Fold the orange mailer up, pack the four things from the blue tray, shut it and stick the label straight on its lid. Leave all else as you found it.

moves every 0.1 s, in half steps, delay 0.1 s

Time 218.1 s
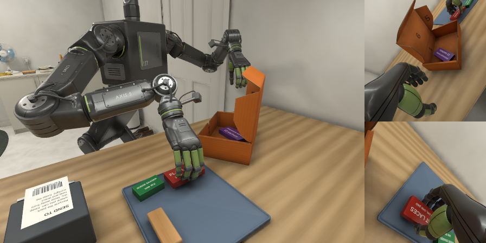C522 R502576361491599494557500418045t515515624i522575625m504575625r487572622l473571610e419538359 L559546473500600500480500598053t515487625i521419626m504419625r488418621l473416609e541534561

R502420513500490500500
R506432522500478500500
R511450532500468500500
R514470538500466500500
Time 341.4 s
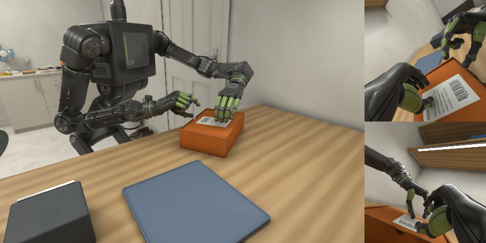C522 R509557420589544504544413477021t515521624i515570625m506544574r490541566l479539559e382574432 L533564413476592469543538582026t515473624i521433626m504432625r488432622l473430609e531534515

R500500417t500500501i500503500m500500501
R507508435
R506520462i500504501l500500501 Lt497510501
R504524485t500499500
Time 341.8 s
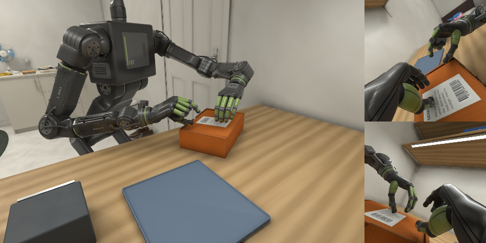C522 R509560405589545505544414477022t515521625i515572625m506544575r490541566l479539559e382570416 L533564413476592470543538582026t515474625i521433626m504432625r488432622l473430609e531534515

R501516498 L500514503
hold
hold
hold
hold
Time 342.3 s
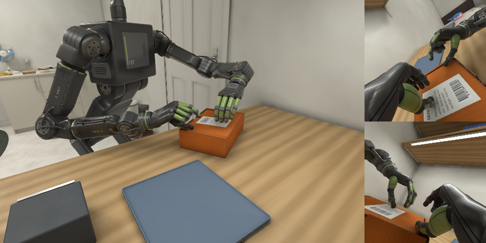C522 R510562405589545504544414476023t515521625i515573626m506544575r490541566l479539560e381570416 L534564413476592470543538582026t515474624i521433626m504432625r488432622l473430609e531534515

hold
R502500501
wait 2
R502500501
R502504501
R502510501
R502512501t500499500
R502512501
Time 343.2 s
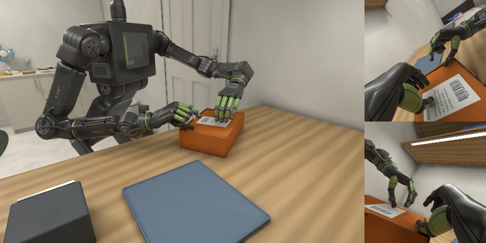C522 R509563405589544504544413476019t515524624i515573626m506544575r490541566l479539560e381570415 L533564413476592470543538582026t515474624i521433626m504432625r488432622l473430609e531534515

R502512501t500495500
Rt499494500 Lt497510500
R503510500t499492501
Rt499490501
